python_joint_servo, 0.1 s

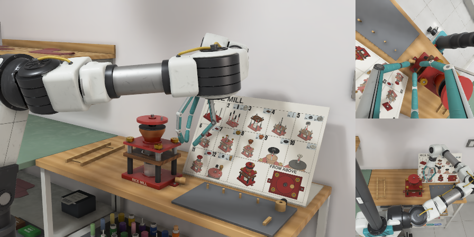R joints 115 71 -106 94 -71 102 105, 440 -358 148, -22 14 -97, -14 97 18, 32, tips 0 -23 200, 19 11 199, -19 11 199. Torso joints 319. Base. Camera -531 -906 471, 83 50 -22, 52 -85 2
arm.servo_j([2.001, 1.241, -1.855, 1.639, -1.235, 1.778, 1.827])
arm.gripper.move(0.032)
arm.move_thumb(0.000, -0.023, 0.200)
arm.move_index(0.019, 0.011, 0.199)
arm.move_middle(-0.019, 0.011, 0.199)
torso.move(0.319)
base.move(0.000, 0.000, 0.000)

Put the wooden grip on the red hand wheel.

arm.servo_j([1.935, 1.253, -1.873, 1.661, -1.267, 1.696, 1.817])
arm.move_index(0.020, 0.012, 0.199)
arm.move_middle(-0.019, 0.010, 0.199)
